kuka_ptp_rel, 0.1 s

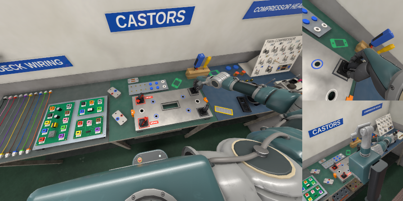R joints 50 76 -80 87 64 -26 25, 523 -438 98, 0 0 -100, 100 1 0, 23, tips 15 26 124, 24 64 126, 6 65 125, -10 43 56, -22 41 51. Torso joints 794. Base. Head -10 60. Camera 119 -18 718, 49 -8 -87, -17 -98 0

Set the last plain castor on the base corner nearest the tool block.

PTP_REL {A1 -0.09, A2 -0.24, A3 -0.01, A4 -0.21, A5 -0.18, A6 0.08, A7 0.14}
GRIP(8.4)
